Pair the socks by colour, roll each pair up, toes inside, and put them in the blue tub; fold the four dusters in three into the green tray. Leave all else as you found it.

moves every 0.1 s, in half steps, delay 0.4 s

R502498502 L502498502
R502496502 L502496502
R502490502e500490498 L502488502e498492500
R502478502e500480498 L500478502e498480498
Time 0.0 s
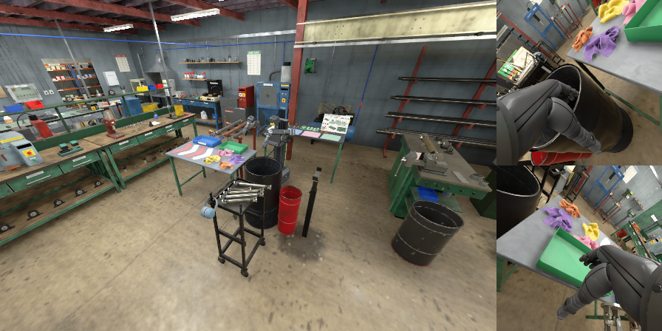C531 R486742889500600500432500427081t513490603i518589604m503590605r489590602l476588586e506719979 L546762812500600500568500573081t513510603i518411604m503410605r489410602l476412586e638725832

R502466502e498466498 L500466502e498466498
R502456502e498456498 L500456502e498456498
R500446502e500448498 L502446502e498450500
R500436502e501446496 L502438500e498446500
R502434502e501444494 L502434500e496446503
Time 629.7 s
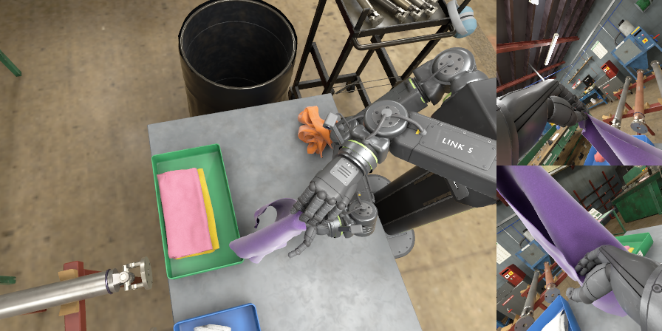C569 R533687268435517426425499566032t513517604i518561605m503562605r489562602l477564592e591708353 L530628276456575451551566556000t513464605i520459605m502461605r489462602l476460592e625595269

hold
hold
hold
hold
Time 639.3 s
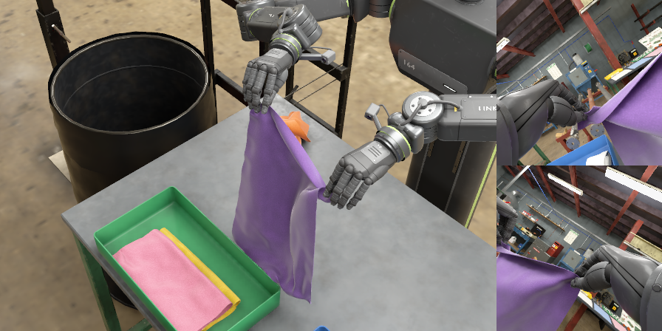C546 R505689466470569435467428439000t511533605i517543606m503540606r489538603l477540592e504709572 L534703423447581477559556559000t512464604i520460605m502461606r489462602l476460592e647672437

R524470482505524497500e519452448 L500538528528518509500
R526474481505522497500e521452449 L499536531527518510500
R528476480503520498500e523448455 L497534531526516509500
R531480478503518498500e526420469 L497532531523516508500
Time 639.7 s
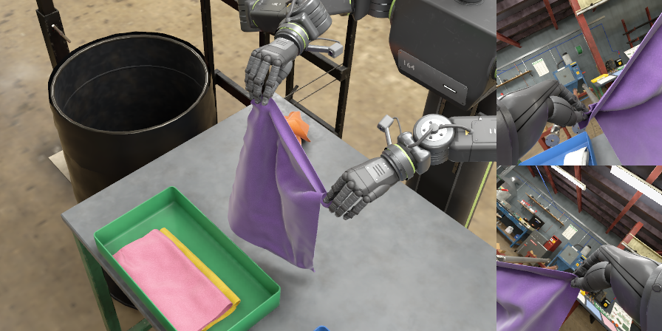C546 R506683464464572441462430439000t511533605i517543606m503540606r489538603l477540592e505703567 L534710426441580495562550560000t512464604i520460605m502460606r489462602l476460592e650677435

R527480482503516498500e527402487 L498528529520514507500
R516486491502512499500e521422497 L500518521515510506500
hold
L499502507
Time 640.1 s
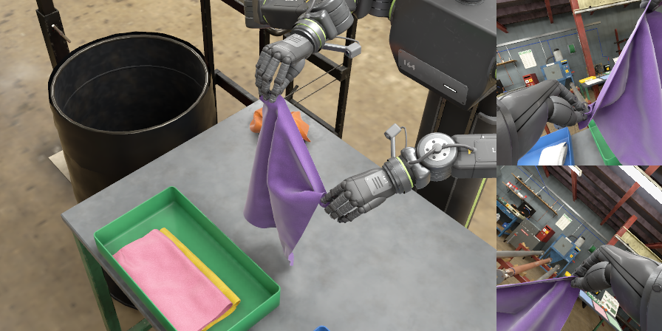C546 R510679460458574448453433443000t511534605i517543606m503540606r489538603l477540592e508695558 L534716431437576514566544561000t512464604i520460605m502460606r489462602l476460592e651683433

R500498504
hold
hold
hold
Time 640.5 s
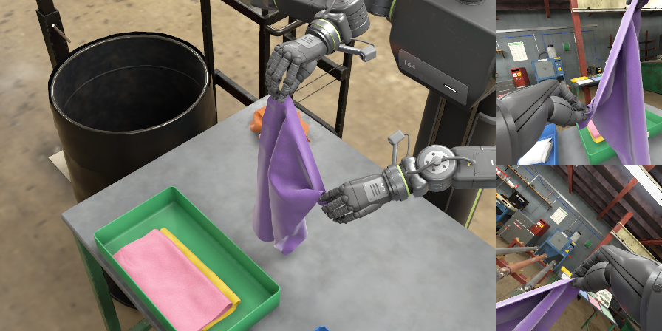C546 R513677458454575453448434446000t511534605i517543606m503540606r489538603l477540592e512681557 L533720435435572525569540560000t512464604i520460605m502460606r489462602l476460592e652687432

L500498504
R501498506 L498498505
hold
hold
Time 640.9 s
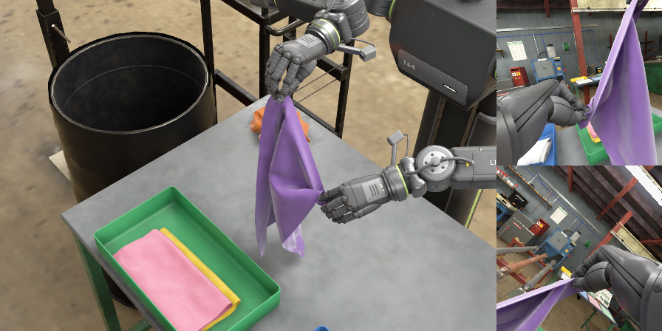C546 R513677458454575453448434446000t511534605i517543606m503540606r489538603l477540592e512681557 L533720435435572526569540561000t512464604i520460605m502460606r489462602l476460592e652687432

R502496503
hold
hold
hold
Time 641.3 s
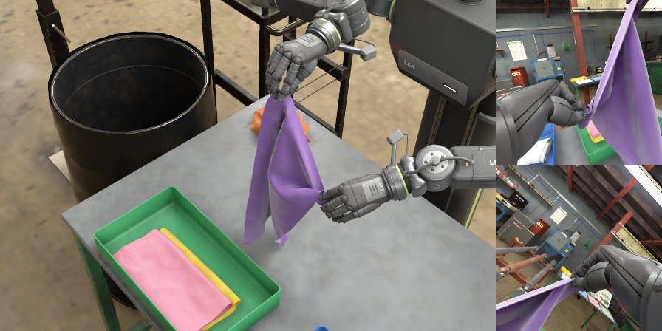C546 R513677458454575453448434446000t511534605i517543606m503540606r489538603l477540592e512681557 L533720435435572526569540561000t512464604i520460605m502460606r489462602l476460592e651687432

hold
hold
hold
hold
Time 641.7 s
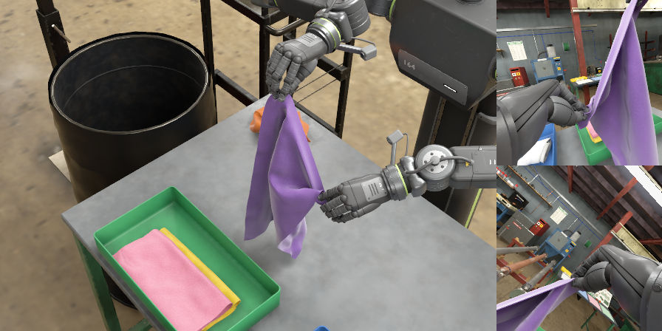C546 R513676458454575453448434446000t511534605i517543606m503540606r489538603l477540592e512681557 L533720435435572526569540561000t512464604i520460605m502460606r489462602l476460592e651687432

hold
hold
hold
hold
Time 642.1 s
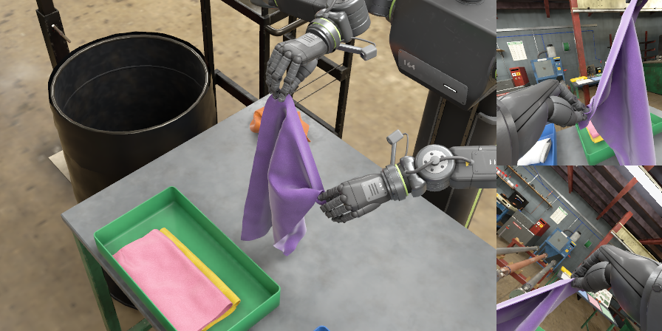C546 R513676458454575453448434446000t511534605i517543606m503540606r489538603l477540592e512681557 L533720435435572526569540561000t512464604i520460605m502460606r489462602l476460592e651687432

hold
hold
hold
hold
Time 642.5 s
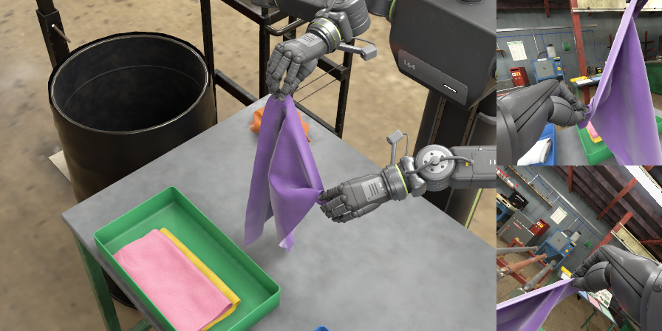C546 R513676458454575453448434446000t511534605i517543606m503540606r489538603l477540592e512681557 L533720435435572526569540561000t512464604i520460605m502460606r489462602l476460592e651687432

hold
hold
hold
hold
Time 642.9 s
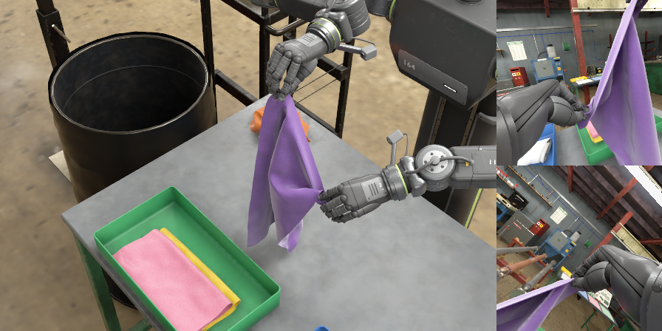C546 R513676458454575453448434446000t511534605i517543606m503540606r489538603l477540592e512681557 L533720435435572526569540561000t512464604i520460605m502460606r489462602l476460592e651687432

hold
hold
hold
L497502506
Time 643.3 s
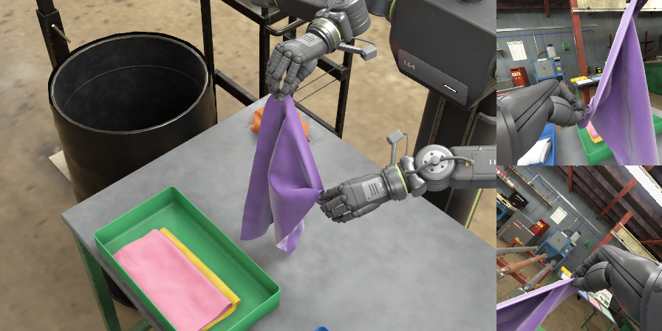C546 R513676458454575453448434446000t511534605i517543606m503540606r489538603l477540592e512681557 L533720435435572526569540561000t512464604i520460605m502460606r489462602l476460592e651687432

L496506509t502487495i497505498m501502498r500497500l499497500
L493508511t501503499i498493501m501491500r499485502l498488501
L494510510t501517500i499480501m501481499r499477501l499479501
L497508511t502520500i500478500m501481500r499478501l501479500
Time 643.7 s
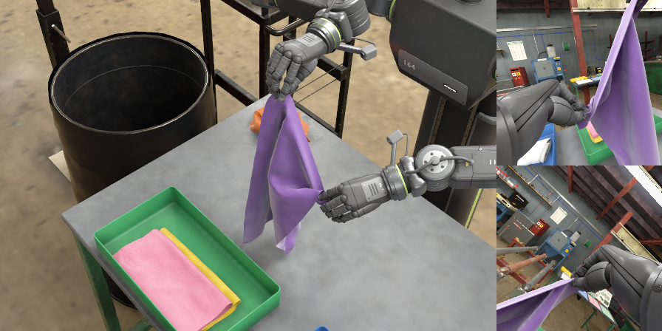C546 R513676458454575453448434446000t511534605i517543606m503540606r489538603l477540592e512681557 L533720435435572526569540561000t512464604i520460605m502460606r489462602l476460592e651687432

L504504507t501518500i499482498m501488499r501488499
L523498501506496503500t500509500i499491499m501492500r501495498
L543496491516494507500t500503500l501498499
L558502492523492512500m500497500
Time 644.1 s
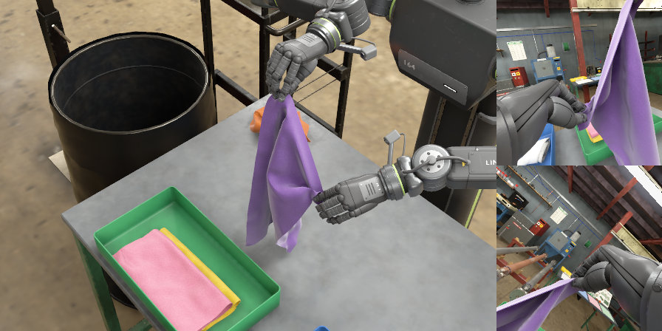C546 R513676458454575453448434446000t511534605i517543606m503540606r489538603l477540592e512681557 L532722437436572526569540561012t513473604i518449607m502447606r488444604l475444593e650689432

L564510498527492515500
L561518507529490515500
L555522512531488514500
L545522518532484516500
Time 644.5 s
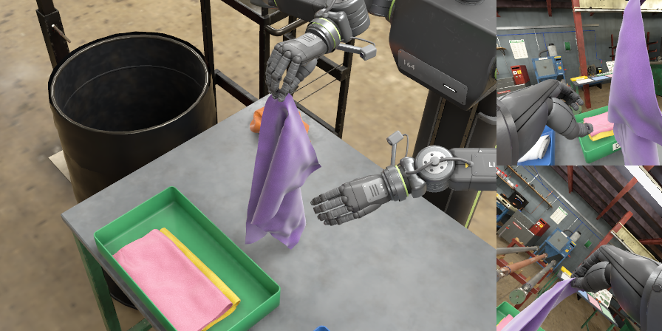C546 R513676458454575453448434446000t511534605i517543606m503540606r489538603l477540592e512681557 L535722436434570527567539563036t513485604i517436605m503437606r489436602l476435592e654690432

L539522524532480516500
L532522528531474519500
L531522531530472520500
L527520531528470521500e507534505
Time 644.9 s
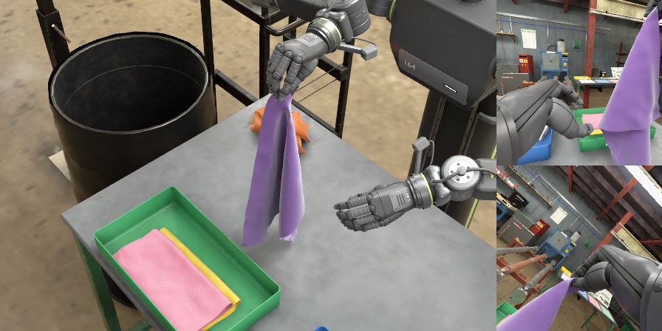C546 R513676458454575453448434446000t511534605i517543606m503540606r489538603l477540592e512681557 L545724437426559533560533573037t513485604i517436605m503436605r489436602l477435592e665700432

L522518531527470519500
L518516531527472519500
L512516533526474517500
L508514530525476516500e478546501
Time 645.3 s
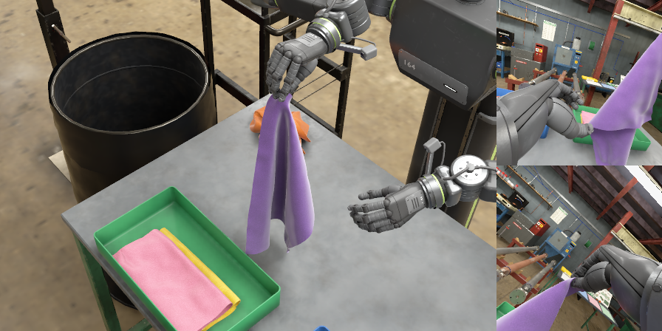C546 R513676458454575453448434446000t511534605i517543606m503540606r489538603l477540592e512681557 L551728440416544532545524586037t513485604i517436605m503436605r489436602l477435592e671709434

L503512530522478515500e471552502
L500512525521478513500e470556503
L498510524519482512500e471554505
L495506516511488507500
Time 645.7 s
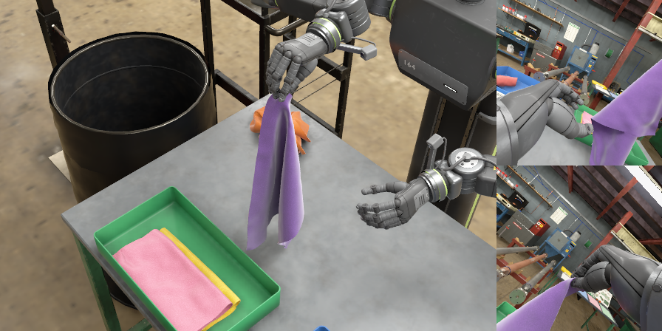C546 R513676458454575453448434446000t511534605i517543606m503540606r489538603l477540592e512681557 L554731445407530523527513595037t513485604i517436605m503436605r489436602l477435592e671714434

L497502511505494504500
hold
hold
hold
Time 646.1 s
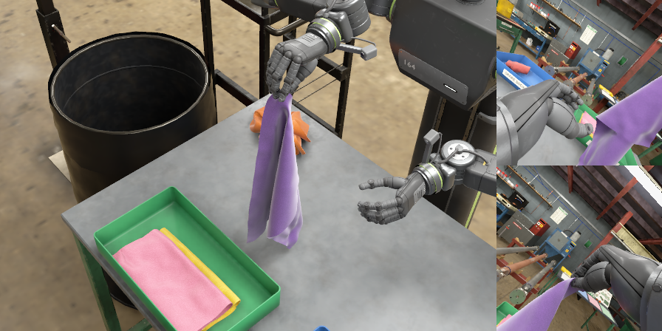C546 R513676458454575453448434446000t511534605i517543606m503540606r489538603l477540592e512681557 L554733449403520513514502599037t513485604i517436605m503436605r489436602l477435592e666722435

hold
hold
hold
hold
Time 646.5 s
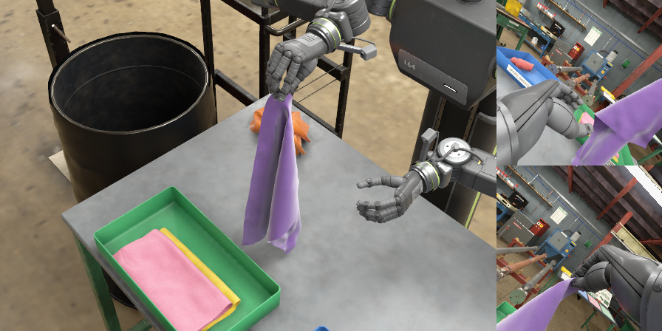C546 R513676458454575453448434446000t511534605i517543606m503540606r489538603l477540592e512681557 L554733450402518511511500599037t513485604i517436605m503436605r489436602l477435592e665725435

hold
hold
hold
hold
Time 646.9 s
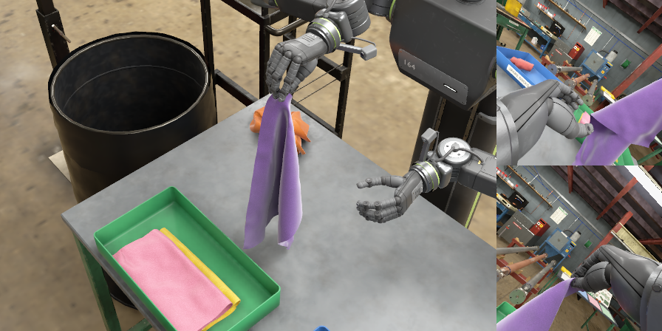C546 R513676458454575453448434446000t511534605i517543606m503540606r489538603l477540592e512681557 L554733450402518511512500599037t513485604i517436605m503436605r489436602l477435592e665725435

hold
hold
hold
hold
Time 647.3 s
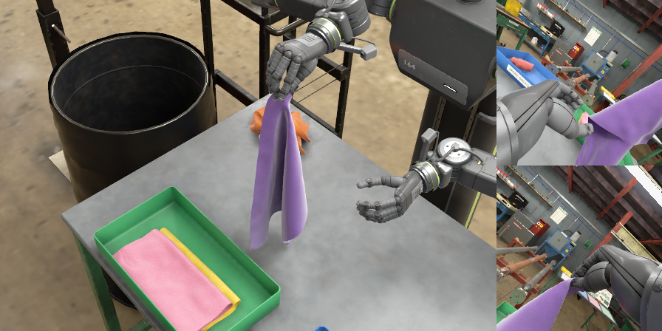C546 R513676458454575453448434446000t511534605i517543606m503540606r489538603l477540592e512681557 L554733450402518511512500599037t513485604i517436605m503436605r489436602l477435592e665725435

hold
hold
hold
hold
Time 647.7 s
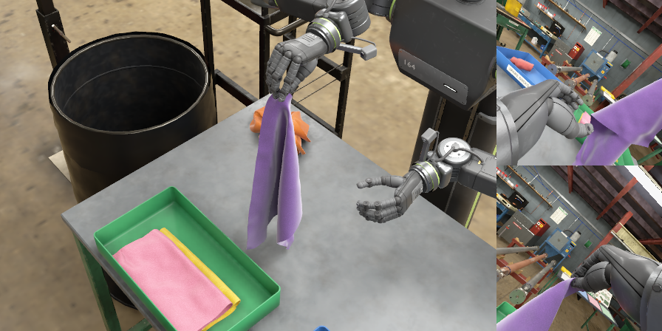C546 R513676458454575453448434446000t511534605i517543606m503540606r489538603l477540592e512681557 L554733450402518511512500599037t513485604i517436605m503436605r489436602l477435592e665725435

hold
hold
hold
hold
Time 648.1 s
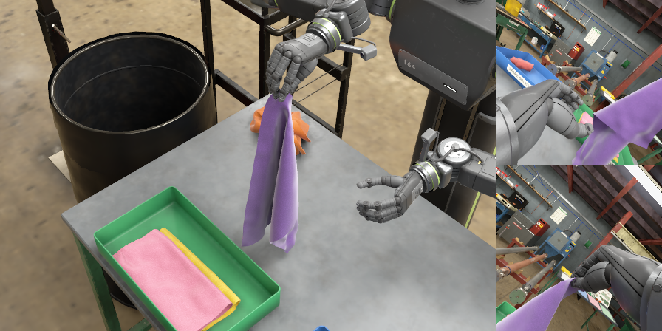C546 R513676458454575453448434446000t511534605i517543606m503540606r489538603l477540592e512681557 L554733450402518511512500599037t513485604i517436605m503436605r489436602l477435592e665725435

hold
hold
hold
hold
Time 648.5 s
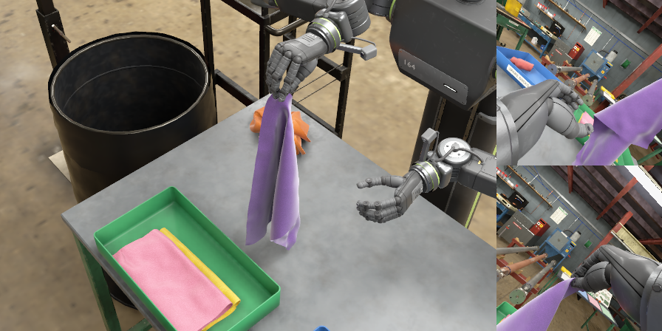C546 R513676458454575453448434446000t511534605i517543606m503540606r489538603l477540592e512681557 L554733450402518511512500599037t513485604i517436605m503436605r489436602l477435592e665725435

hold
hold
hold
hold
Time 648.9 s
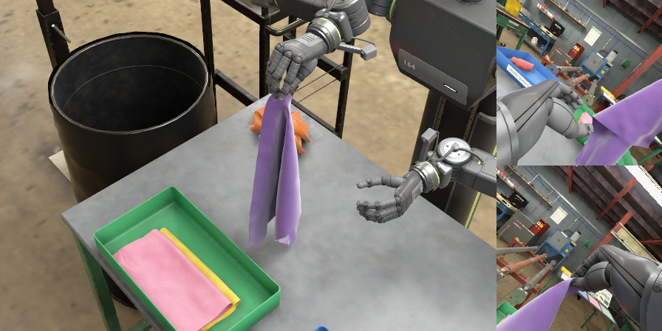C546 R513676458454575453448434446000t511534605i517543606m503540606r489538603l477540592e512681557 L554733450402518511512500599037t513485604i517436605m503436605r489436602l477435592e665725435

hold
hold
hold
hold
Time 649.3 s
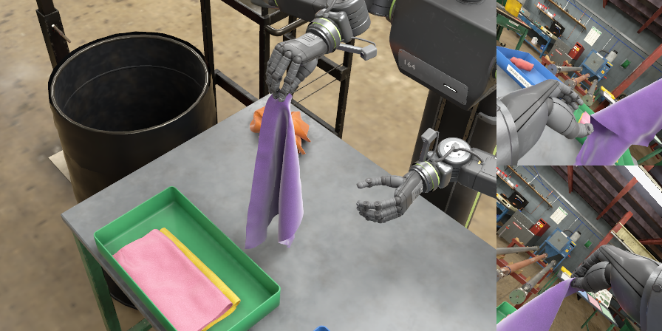C546 R513676458454575453448434446000t511534605i517543606m503540606r489538603l477540592e512681557 L554733450402518511512500599037t513485604i517436605m503436605r489436602l477435592e665725435

hold
hold
hold
hold
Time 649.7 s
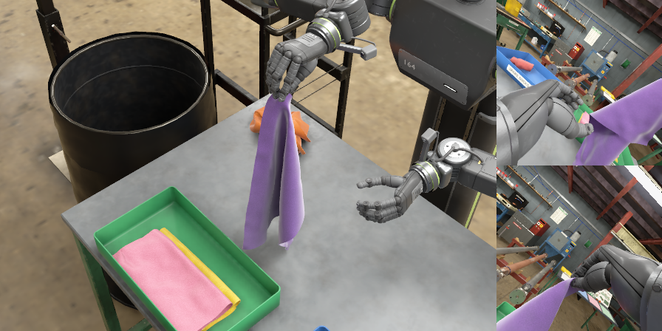C546 R513676458454575453448434446000t511534605i517543606m503540606r489538603l477540592e512681557 L554733450402518511512500599037t513485604i517436605m503436605r489436602l477435592e665725435

hold
hold
hold
hold
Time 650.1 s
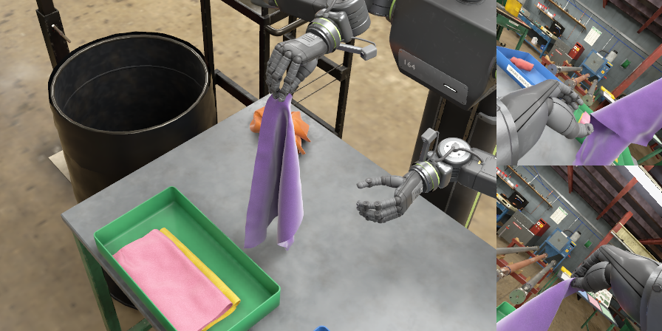C546 R513676458454575453448434446000t511534605i517543606m503540606r489538603l477540592e512681557 L554733450402518511512500599037t513485604i517436605m503436605r489436602l477435592e665725435

hold
hold
hold
hold
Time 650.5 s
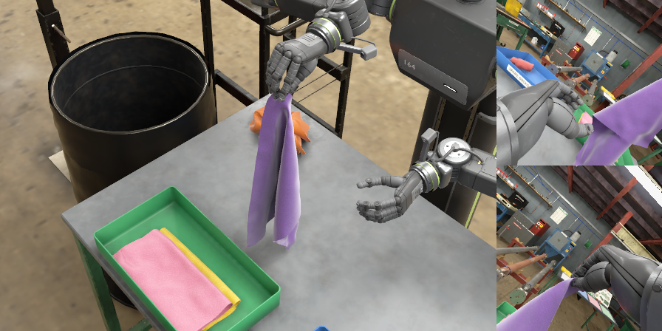C546 R513676458454575453448434446000t511534605i517543606m503540606r489538603l477540592e512681557 L554733450402518511512500599037t513485604i517436605m503436605r489436602l477435592e665725435

hold
hold
hold
hold
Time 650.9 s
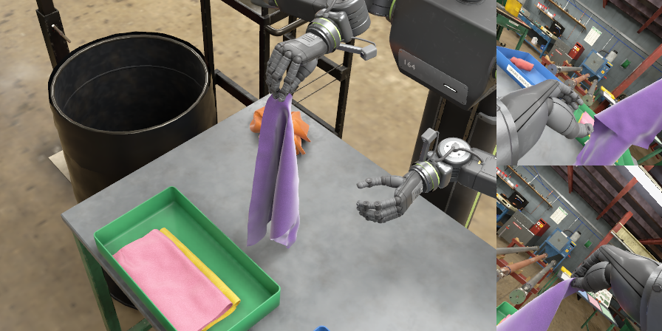C546 R513676458454575453448434446000t511534605i517543606m503540606r489538603l477540592e512681557 L554733450402518511512500599037t513485604i517436605m503436605r489436602l477435592e665725435

hold
hold
hold
hold
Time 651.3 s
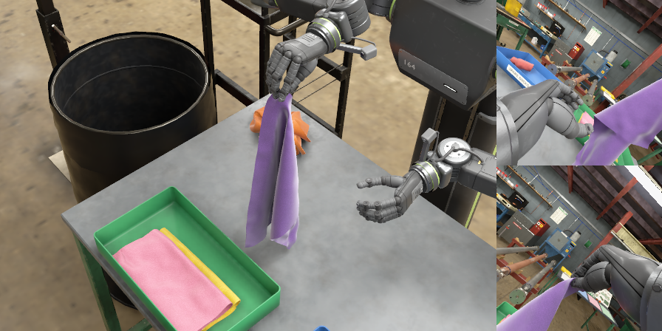C546 R513676458454575453448434446000t511534605i517543606m503540606r489538603l477540592e512681557 L554733450402518511512500599037t513485604i517436605m503436605r489436602l477435592e665725435

hold
hold
hold
hold
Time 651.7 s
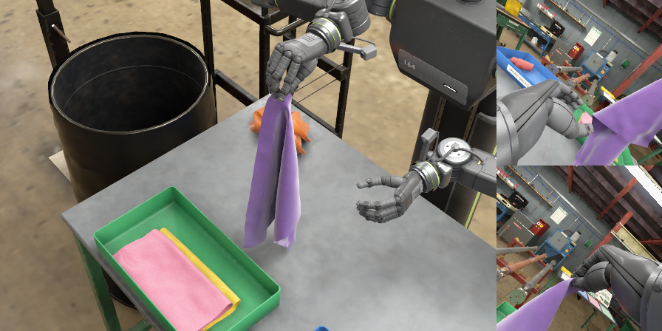C546 R513676458454575453448434446000t511534605i517543606m503540606r489538603l477540592e512681557 L554733450402518511512500599037t513485604i517436605m503436605r489436602l477435592e665725435

hold
hold
hold
hold
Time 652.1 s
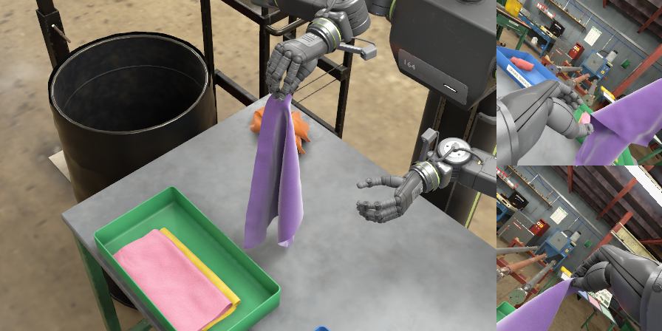C546 R513676458454575453448434446000t511534605i517543606m503540606r489538603l477540592e512681557 L554733450402518511512500599037t513485604i517436605m503436605r489436602l477435592e665725435

hold
hold
hold
hold
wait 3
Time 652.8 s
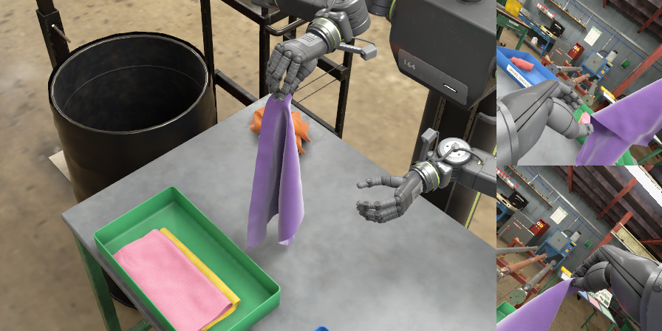C546 R513676458454575453448434446000t511534605i517543606m503540606r489538603l477540592e512681557 L554733450402518511512500599037t513485604i517436605m503436605r489436602l477435592e665725435

hold
hold
hold
hold
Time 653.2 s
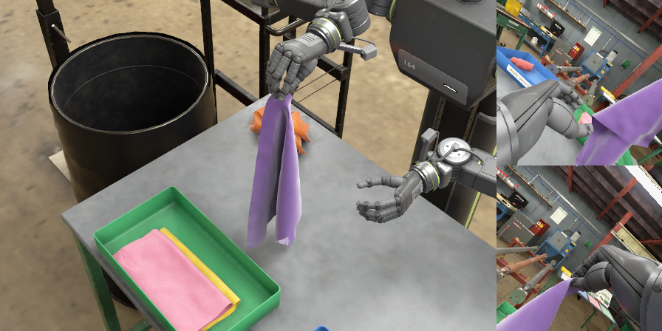C546 R513676458454575453448434446000t511534605i517543606m503540606r489538603l477540592e512681557 L554733450402518511512500599037t513485604i517436605m503436605r489436602l477435592e665725435

hold
hold
hold
hold
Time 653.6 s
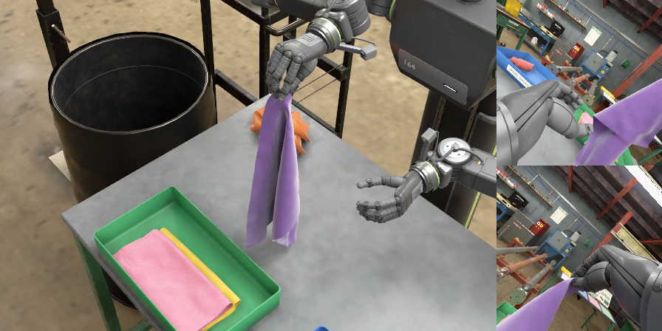C546 R513676458454575453448434446000t511534605i517543606m503540606r489538603l477540592e512681557 L554733450402518511512500599037t513485604i517436605m503436605r489436602l477435592e665725435

R500500504504506502500e510472501
R501500506508512507500e522440506
R502498508513516511500e537412504
R503496510514520513500e549404502
R501494511516522516500e561402498
R500496512519524517500e573406491
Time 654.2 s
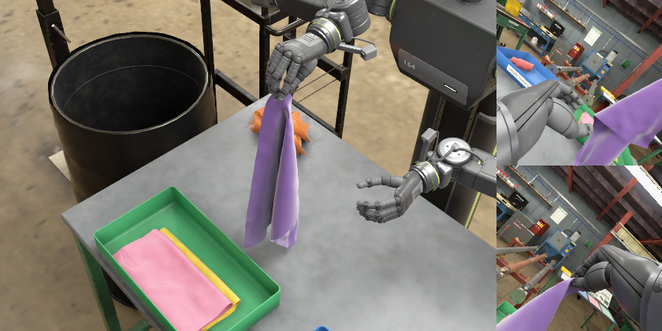C546 R513677458454575453448434446000t511534605i517543606m503540606r489538603l477540592e512680557 L554733450402518511512500599037t513485604i517436605m503436605r489436602l477435592e665725435

R500496512519526517500e582412483
R498496513520528519500e590420476
R500494512520528519500e595432469 L501498502
R500496512521530520500e598444465
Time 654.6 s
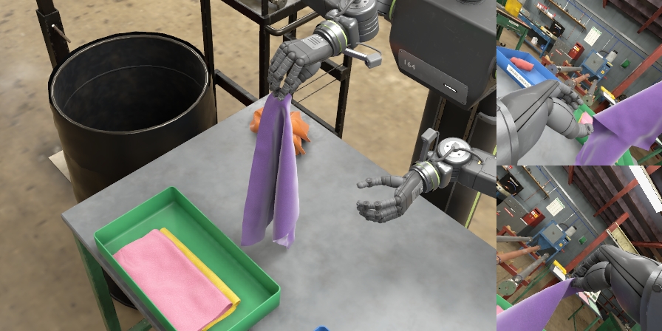C546 R513677459442574467447435446000t511534605i517543606m503540606r489538603l477540592e523660557 L554733450402518511512500599037t513485604i517436605m503436605r489436602l477435592e665725435

R500496512520530519500e597458461
R500498512520528519500e595468457
R500498512520528519500e590480456
R500498512520526519500e585490456
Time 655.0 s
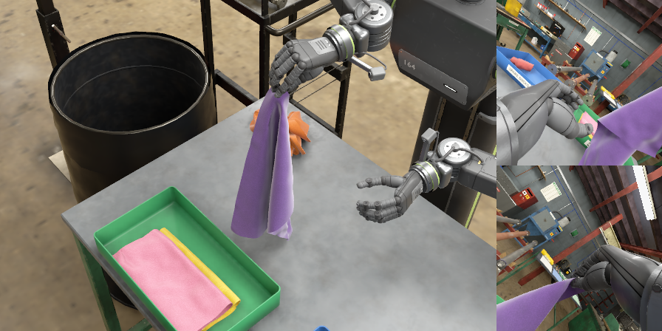C546 R512676461432571483446435447000t511534605i518543606m503540606r489538603l477540592e534650554 L554733450402518511512500599037t513485604i517436605m503436605r489436602l477435592e665725435

R500498512519524517500e577500457
R500498509518522515500e569506459
R500498509514518513500e555510464
R501498506508512509500e536508475
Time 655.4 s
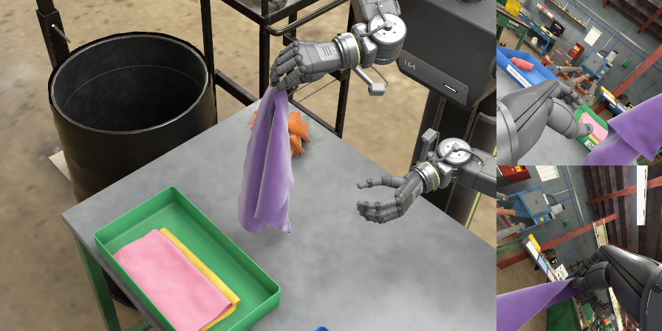C546 R512676463423564503444435449000t511534605i518543606m503540606r489538603l477540592e551644548 L554733449402518511512500599037t513485604i517436605m503436605r489436602l477435592e665725435

hold
hold
hold
hold
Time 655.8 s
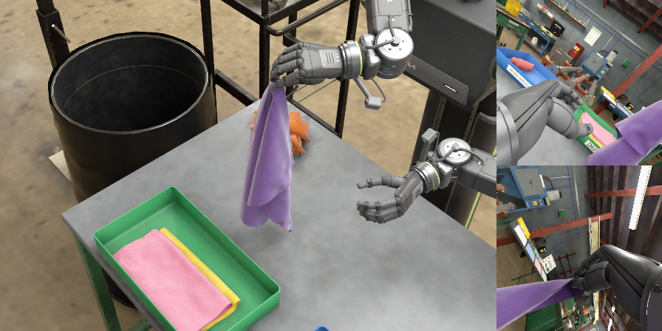C546 R511676465419555520443435450000t511534605i518543606m503540606r489538603l477540592e563643541 L554733449402518511511500599037t513485604i517436605m503436605r489436602l477435592e665725435

hold
hold
hold
hold
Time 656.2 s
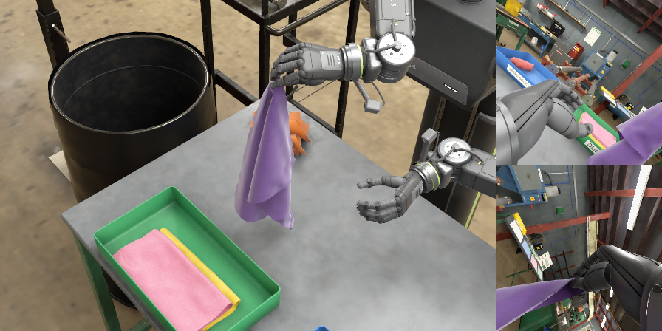C546 R511675465418553523443434450000t511534605i518543606m503540606r489538603l477540592e565644540 L554733450402518511512500599037t513485604i517436605m503436605r489436602l477435592e665725435

R498500505
hold
hold
hold
